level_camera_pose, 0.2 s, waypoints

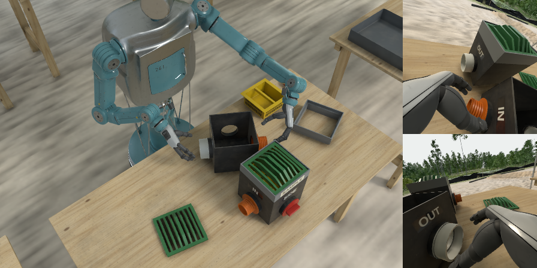R -81 1304 989, 77 64 7, 9 0 -100, 96, tips 15 -12 123, 21 106 124, 4 106 125. L 257 1262 1027, -80 55 -25, -54 -49 68, 73, tips 15 -3 124, 21 -91 125, 4 -91 126. Base. Camera 1397, -2 78 63, 100 3 0
R480826497577564507509500400096t500500500i500500500m500500500 L564816507420555475446451568073t500500500i500500500m500500500 B500500500

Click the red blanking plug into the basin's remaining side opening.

R480824496575565507509501400091t500510501i500490501m500494500 L565816508420556476445449566066t500495500i500505500m500505500
